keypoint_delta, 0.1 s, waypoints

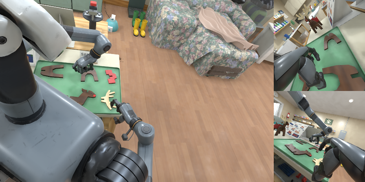R 64 763 455, -52 78 35, -26 -54 80, 34, tips 17 12 111, 27 81 113, 6 44 75, -13 40 66. L -136 802 732, 2 100 -6, 88 1 48, 24, tips 17 -18 107, 26 -74 109, 6 -43 75, -13 -40 67. Base. Camera 872, 19 77 61, 97 -24 0

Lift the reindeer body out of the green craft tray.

R452502539522510486510522478t500500499i500499500m500500500r500500500 L500510496502500509490500515t500500501i500499500m500500500r500500501 B500500500
